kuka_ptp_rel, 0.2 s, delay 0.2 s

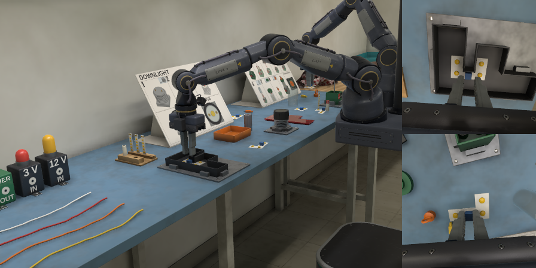R joints 6 35 -17 84 -11 55 -5, 508 -371 92, 0 0 -100, 15 99 0, 13. L joints 49 55 -12 33 -2 77 35, 419 712 55, 0 0 -100, -100 0 0, 18. Torso joints 468. Base. Camera -459 1728 486, 61 -75 -27, -79 -62 -6

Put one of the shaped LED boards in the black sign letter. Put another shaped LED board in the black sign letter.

R: PTP_REL {A1 -0.54, A2 -0.99, A3 0.01, A4 -0.84, A5 -0.14, A6 1.93, A7 0.11}
R: GRIP(6.8)
L: PTP_REL {A1 -0.34, A2 -0.70, A3 -0.10, A4 -3.78, A5 -0.06, A6 4.53, A7 0.01}
